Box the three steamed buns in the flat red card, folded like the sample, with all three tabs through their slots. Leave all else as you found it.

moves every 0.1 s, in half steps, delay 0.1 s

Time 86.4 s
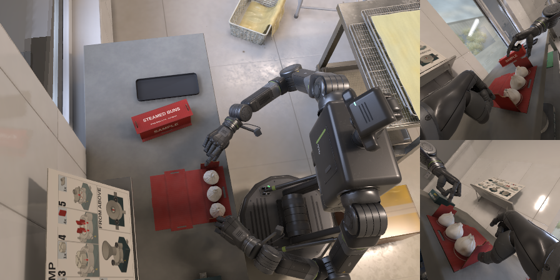C564 R507839388457564436464423447049t515503625i515590626m506544574r490540566l479539559e591837483 L518837330460585535564553445000t521456581i518454624m506456574r490460567l478461560e615852290

L488502537
L494518530
L496532516
L499538502
L501530494
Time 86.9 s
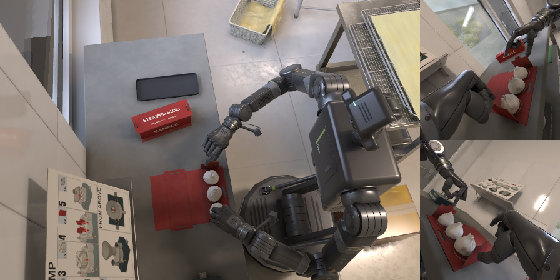C564 R507839388457564436464423447049t515503625i515590626m506544574r490540566l479539559e591837483 L515839337464588529569547444000t521456581i518454624m506456574r490460567l478461560e609852293

L502516492
L501506494
L500502496
hold
hold
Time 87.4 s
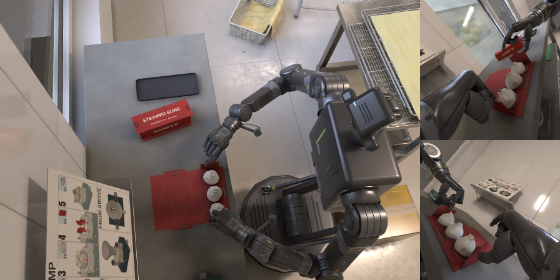C564 R507839388457564436464423447049t515503625i515590626m506544574r490540566l479539559e591837483 L516843336464588530568547444000t521456581i518454624m506456574r490460567l478461560e612853293

hold
L498492504
L499484506
L499472506e479500507
L499462502e474496503
L502462487
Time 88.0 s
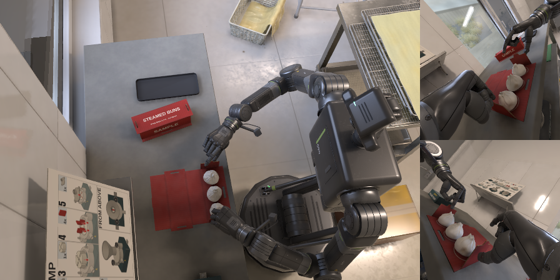C564 R507839388457564436464423447049t515503625i515590626m506544574r490540566l479539559e591837483 L516841337464588529568547444000t521456581i518454624m506456574r490460567l478461560e610853293

L504472473
L506486461
R501498498 L507494459
L505500471
L502500487
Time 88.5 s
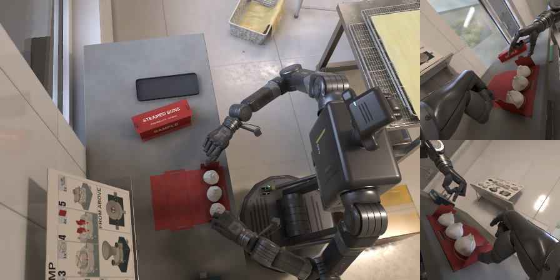C564 R507839388457564436464423447049t515503625i515590626m506544574r490540566l479539559e592837483 L517835330463588529568547444000t521456581i518454624m506456574r490460567l478461560e609851289

hold
hold
hold
hold
L511516496510504512500
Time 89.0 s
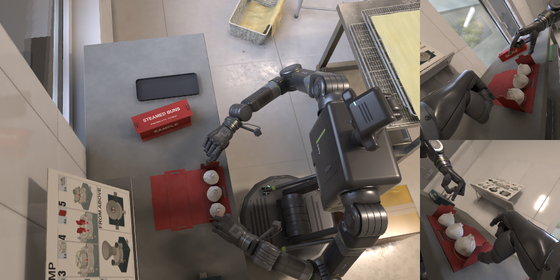C564 R507839388457564436464423447049t515503625i515590626m506544574r490540566l479539559e592837483 L517835329463588529568547444000t521456581i518454624m506456574r490460567l478461560e610850288

L521534495521510521500e581514522
L529544492524510528500e594514531
L526542493524510528500e580510533
L517538497519506521500
L508532506513504513500
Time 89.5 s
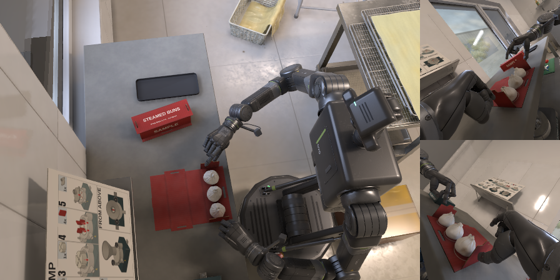C564 R508839388457564436464423447049t515503625i515590626m506544574r490540566l479539559e592837483 L522843328451574547553568449000t521456581i518454624m506456574r490460567l478461560e626853293

L500526513
L496520518
L496508513
L498496508
L498490504
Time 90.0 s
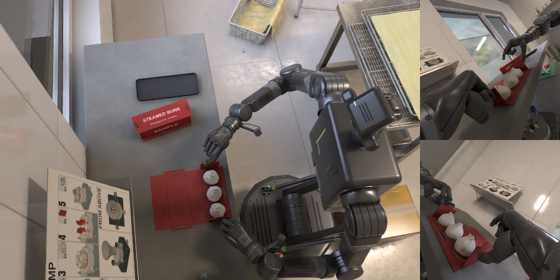C564 R507839388457564436464423447049t515503625i515590626m506544574r490540566l479539559e592837483 L522848331449570550550572451000t521456581i518454624m506456574r490460567l478461560e630854298

L498490504
hold
L499496502
hold
hold
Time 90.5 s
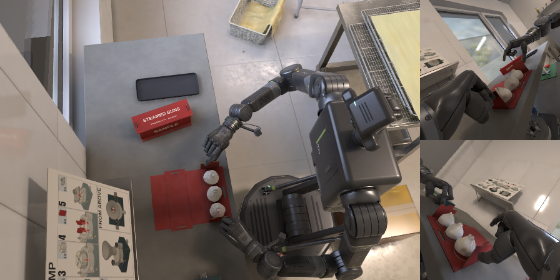C564 R507839388457564436464423447049t515503625i515590626m506544574r490540566l479539559e592837483 L522846332449570550550572451000t521456581i518454624m506456574r490460567l478461560e630854298

L498500499
R496496504503502499500t500502497i500498496 L498494490
R490492515504506497500t500505499i500498500 L497480474498500499500
R488486516507510495500t500512500i500489501m500500498r500500498l500500499 L490462466496500496500
R484484505512516488500t500501497i500496493m499500500r500500501l501500500 L478448467493500492500
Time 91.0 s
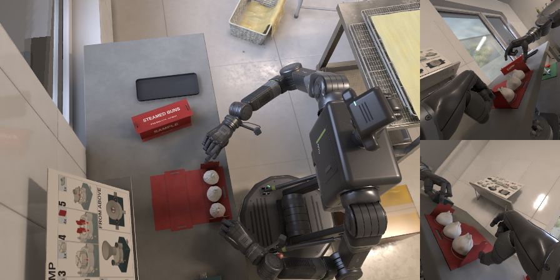C564 R506838390456566439461425447045t515506623i515588624m506544574r490540566l479539559e591836484 L522844329449570549550571451000t521456581i518454624m506456574r490460567l478461560e629853296

R479482496516522486500t500503490i500494486m500500501r500500501l500500501 L463446480491500491500
R470482492519528485500t500505483i500496483m500500501r500500501l500500501 L441462502491498491500
R463484488520530483500t500508486i501493490 L421484528492496489500e405496502
R454488480520528478500t501510492i502491496 L411502545490496488500e399498523
R445492471517526475500t499502500i500498499m500500499r500500499l500500499 L406510554489496490500
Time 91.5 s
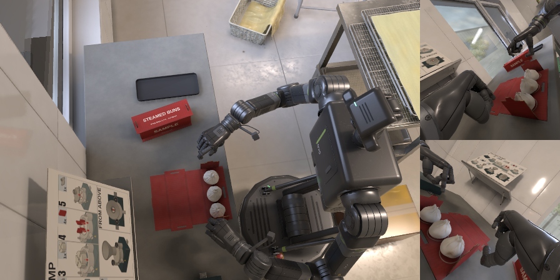C564 R500834389455579459441439447028t516517608i516576608m506544574r490540566l479539560e589847468 L509835329455578543557563447000t521456581i518454624m506456574r490460567l478461560e611851288

R436496457517524475500t501510498i502491497m500500497r500500497l500500497 L407514557489494490500
R432498448517524475500t500503500i500498500m501500500r500499500l501500500 L411520558489494490500
R430500443516524472500t501502499m500500501r500500501e401470411 L422532562491496491500
R431500441516524472500t500498499i500499500e398450431 L436544566493498492500e445486535
R431500441515524474500t501499500i500501500e397432447 L447558570493500492500e456484521
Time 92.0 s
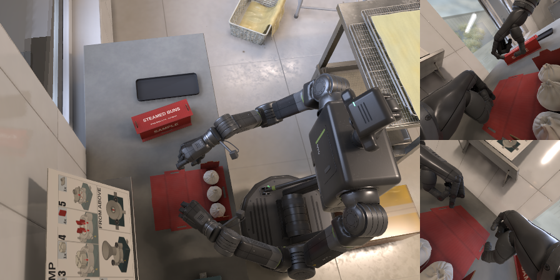C564 R483835377470593479418464455018t517523607i517570608m506544574r490540566l479539559e566846443 L486841344461586534564552444000t521456581i518454624m506456574r490460567l478461560e588848298

R428502442515524474500e400420450 L456564565494500495500e464482509
R428510442515522474500t500501500e409414446 L473560545496500496500e480490504
R432516444513520473500e423412439 L491550522e496496496
R438526445512520472500e442420424 L502538505e508502493
R442534446509518473500e455418415 L507528499e511506496
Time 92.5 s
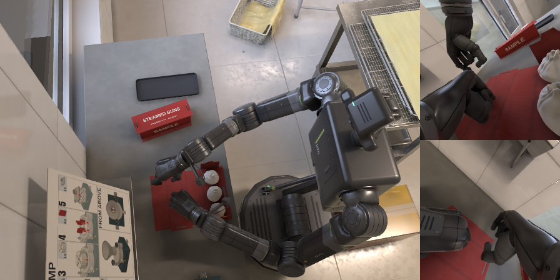C564 R465838363491600497405491470018t517524606i517571607m506544574r490540566l479539560e542825429 L478856355465589531567546441000t521456581i518454624m506456574r490460567l478461560e580844300

R452540452505514476500e467420423 L508528497e512506499
R457542461504512479500e475418429 L508534497i500499500e512506499
R467548472502508483500e484430438 L505538498
R483558485500504491500e495464466 L504538500
R493560496e500494491
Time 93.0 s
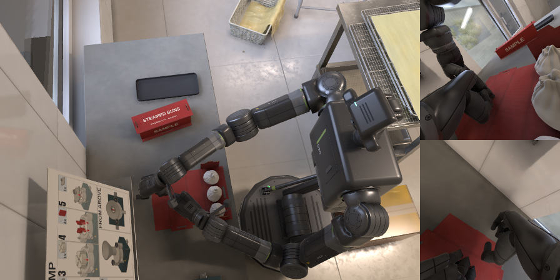C564 R455849353511599502402511481018t517524606i517571607m506544574r490540566l479539560e533804409 L479857354463587532565549443000t521456581i517450625m506456574r490460567l478461560e582845299

R497538501e501506503
Re500506504 Li500502499
hold
R497502501500500500500 Li500503499
hold
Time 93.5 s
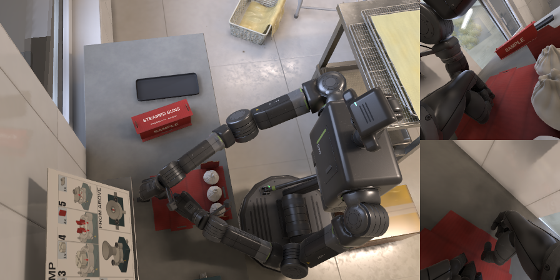C564 R455855353511599502402511482018t517524606i517571607m506544574r490540566l479539560e533804408 L479857354463587532565550443000t521456581i517450625m506456574r490460567l478461560e582845299

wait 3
Li501504499
R496502503
hold
L502538501
Li500506498
hold
Li501507497
R497510501
R499520502 Li501508497
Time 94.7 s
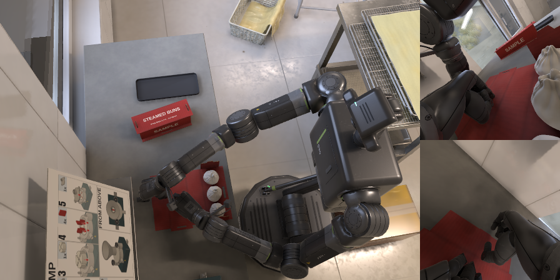C564 R455855353511599502402511482018t517524606i517571607m506544574r490540566l479539560e533803408 L479857354463587533565550443000t521456581i517449625m506456574r490460567l478461560e582845299

R501526503e500504504
R501524503e499502506 Li501509497
R503514504e498504513
R510508503e496510521 L500540500
R513504504e496512525 L498540499i502510496
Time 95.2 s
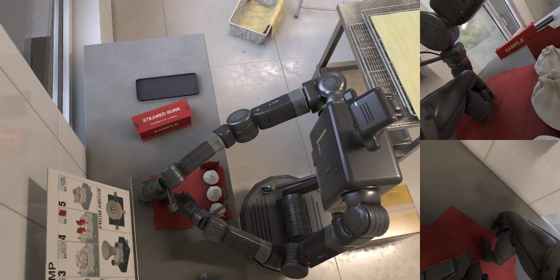C564 R456860353511599502402511482018t517524606i517571607m506544574r490540566l479539560e533804409 L479856354462587533565550443000t521456581i517450625m506456574r490460567l478461560e582845299

R515504505e498510526 L494542499
R513498504i500497500e496504525 Li502510496
R513492506e494498521 L495544497
R511486505i500491498e494494521 L496546496
R511482505i501487497e492492521 Li501508497
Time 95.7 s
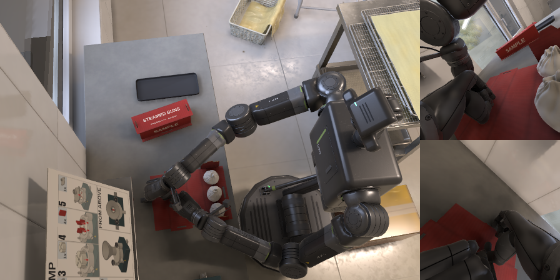C564 R459858353510599502402510481023t517524606i516579610m506544574r490540566l479539560e532806415 L478856354463587533565550443000t521456581i518453624m506456574r490460567l478461560e581845299

R513484506i501485496 L496546494
R514484507t500498501i501483495 Lm501500501
R519486507t501496500i501481494
R520484501i502490497 L501546498
R514482498t503495500i500503501 L501544498i500506497m500499502
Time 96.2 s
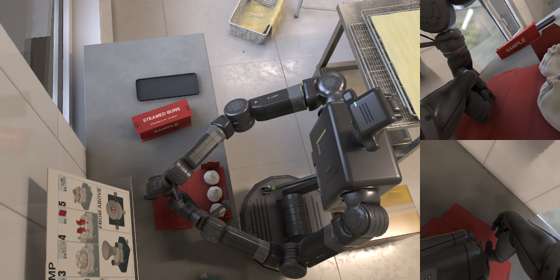C564 R462854355511599502402511481013t515526606i518566606m506544574r490540566l479539560e531805419 L477856354462586533565550443000t521456581i518454624m506457573r490460567l478461560e580845299

R513484497i499506502 L503544499
R506488496t504497501i499506502 Li500505498
R503492495t504496501
Rt504496501
Rt505496501 Lm499498501
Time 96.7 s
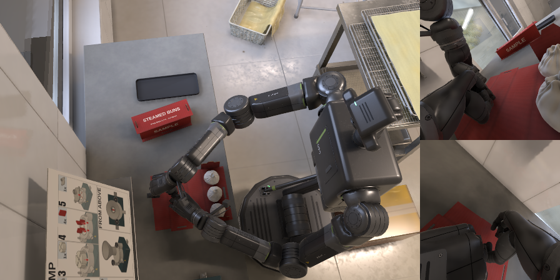C564 R465851356511599502402511482018t515524606i517570608m506544574r490540566l479539560e531805422 L478856354462586533565550443000t521457581i517454624m507457574r490460567l478461560e581845299

L501542498
R494498490 Li500505498
R479502488 L503542499
R463508484t505499500 L504542500i500504498m500499502
R451514482500502500500e499466444 L506540501
R451520482t506502499e500462437 L508540502i500504498
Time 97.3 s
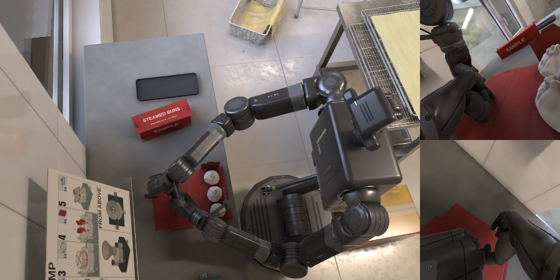C564 R461852355511599502402511481022t516519607i517571608m506544574r490540566l479539560e531804419 L478856354462587533565550443000t521457581i517453624m506456574r490460567l478461560e581845299

R468522488e503474454 Li500504498
R485520499t498502500e502492479 L509540500i500503498m500501499
Rt496502500 Li500503499
Li500503499
hold
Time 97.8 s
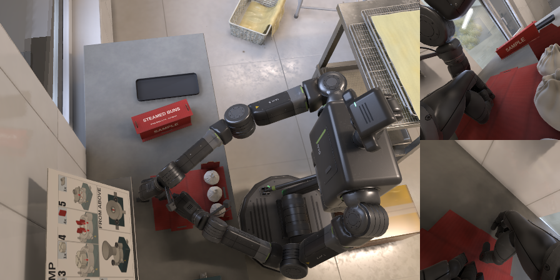C564 R454857353511599502402511482020t519522607i517571608m506544574r490540566l479539560e531798410 L478857354462587533565550443000t521456581i517451625m506456575r490460567l478461560e582845299

L505538503i500503498
hold
R499506502
R504512502
R505518503 Li500503499
R503520504e499502506
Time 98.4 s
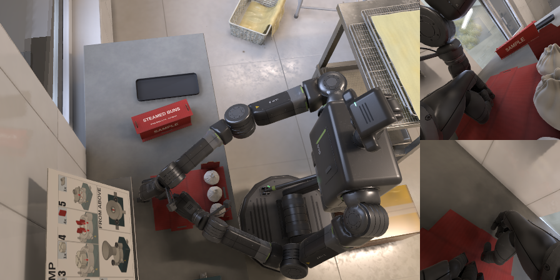C564 R455857353511599502402511482019t517523606i517571608m506544574r490540566l479539560e531799410 L479857354462587532565550443000t521456581i517450625m506457575r490460567l478461560e582845299

R504516504e496498512 L504538502
R511508505e495498520
R515504505e495502524 L499540502i500503499
R517504506e494500526 L496540503
R515498505 L496542500i499502499
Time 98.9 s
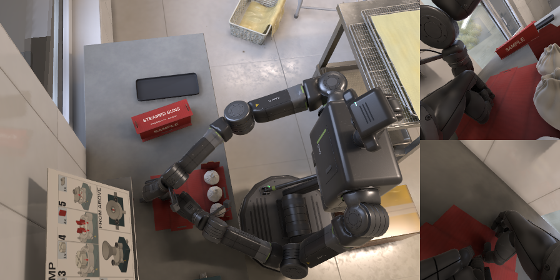C564 R457859353510599502402510482020t517523606i517573608m506544574r490540566l479539560e530799414 L478857354462587533565550443000t521456581i517451625m506457575r490460567l478461560e581845299

R513492506i500495500 L496542500i499500499
R511486505i500491498 L496544498
R511482505i501488497 L496544498
R513484506i501485496 L497544496494498495500
R517486506i501483495 Li499497500
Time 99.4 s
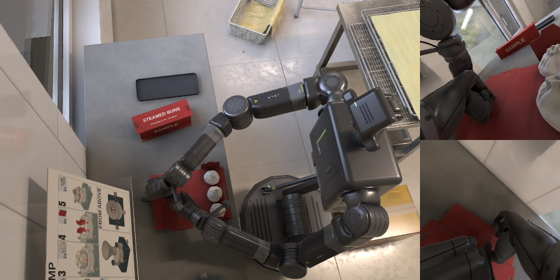C564 R460856354510599502402510481022t516525606i516581610m506544574r490540566l479539560e529798418 L478856354463587533565550443000t521457581i517454624m506457574r490460567l478461560e581844299

R520486505t501497500i501481494
R523486503i502480493 L497544496i498496501
R518480500t502495500i499501500 L498542499i498496501m500498501
R514480498t503495500i499507502 L500542500i498495501
R508486497i499508503 Li498495501m500498501
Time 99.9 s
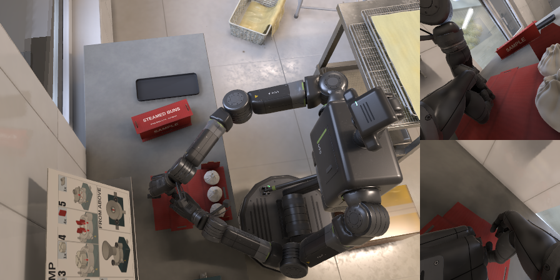C564 R464852355510599502402511482014t515524606i518563604m506544574r490540566l479539560e528797424 L478857354462587533565550443000t521457581i517452624m506457574r490460567l478461560e581845299

Rt504497500 Li498495501
R500498496t504497501 Li498495501m500499502
Rt505497501
Li498495501
R492502494t505498500
R476506490 L499540502m500498502
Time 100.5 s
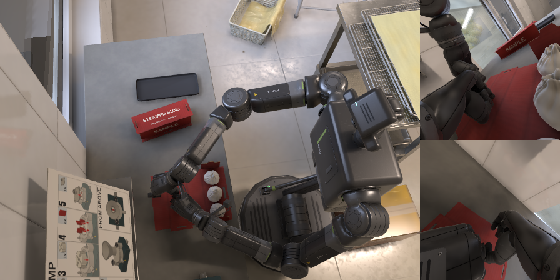C564 R466850356511599502402511482019t516523606i517571607m506544574r490540566l479539560e528797425 L479857354462587533565550443000t521456581i517450625m506457574r490460567l478461560e582845299

R460512487
R445520484500502500500t504501500 L501538503i498495501
R447526485e508484430 L503538504
R466528492t502501501e506486452
R482520500t498501501 L503538504m500501499
